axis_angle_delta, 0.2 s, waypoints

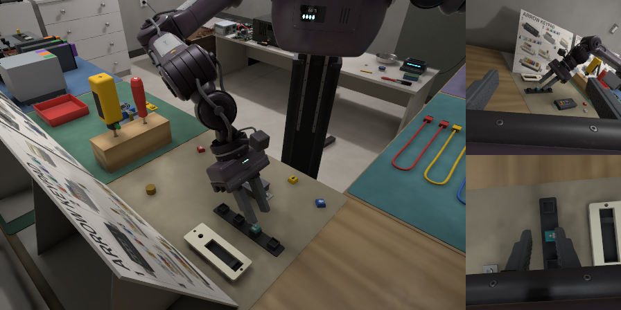R 599 -70 55, 24 45 -86, 88 -47 0, 28. L 528 301 272, 44 -90 -7, -82 -43 39, 110. Camera 1012 -11 501, -77 -20 -60, -25 97 0

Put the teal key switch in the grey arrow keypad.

right position: 1.2 0.3 -1.7; rotation: -1.00 0.06 0.05 0.4
left position: -0.1 -0.1 0.1; rotation: 0.50 -0.84 -0.23 0.1
